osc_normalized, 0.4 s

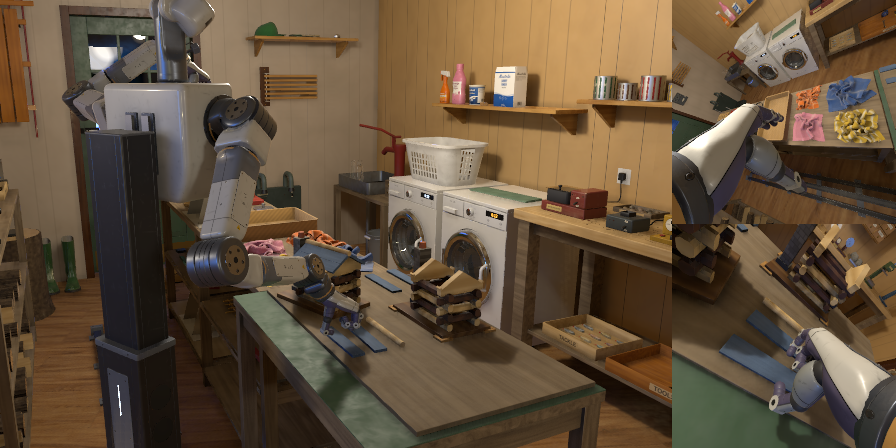R 272 -338 36, 0 0 -100, 88 -47 1, 28, tips 16 17 107, 16 77 108, 6 44 74, -10 40 66, -21 39 59. L 480 380 611, 0 0 -100, -100 0 0, 96, tips 15 12 123, 21 -106 124, 4 -106 125, -13 -107 122, -28 -104 102. Base. Camera -947 -1183 685, 79 56 -23, 58 -82 0

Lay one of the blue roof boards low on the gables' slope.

[-0.008, 0.000, -0.030, 0.005, 0.005, 0.000, 0.41, 0.000, 0.000, 0.000, 0.000, 0.000, 0.000, 0.000, 0.000, 0.000, 0.000, 0.000, 0.000, 0.000, 0.000, 0.000, 0.000, 0.000, 0.000, 0.000, 0.000, 0.000, -1.00, 0.000, 0.000, 0.000, 0.000, 0.000, 0.000, 0.000, 0.000, 0.000, 0.000, 0.000, 0.000, 0.000, 0.000, 0.000, 0.000, 0.000, 0.000]
